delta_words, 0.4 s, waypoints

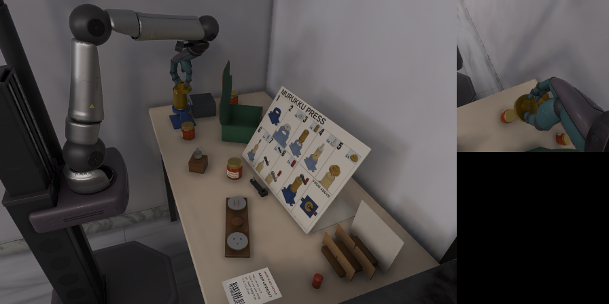R -166 474 1080, 0 100 0, -80 0 60, 29, tips 14 25 124, 23 69 125, 6 68 125, -10 42 56, -22 41 51. Base. Camera 731, 0 59 81, 100 -1 0

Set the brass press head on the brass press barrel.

R left 26 down 11 away 98 ccw 27 close 15t503523493i498487497m500490496r499500501l500500500
